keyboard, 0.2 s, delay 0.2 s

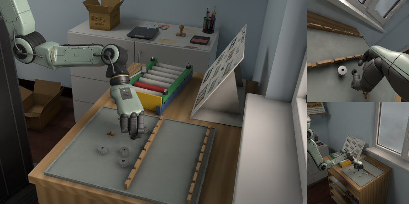R -42 639 911, 2 100 -5, 37 -5 -93, 17, tips 22 31 129, 23 82 131, 8 52 90, -14 48 80. Base. Camera 668, 2 49 87, 100 -4 0

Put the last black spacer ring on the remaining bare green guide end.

> f8 x1
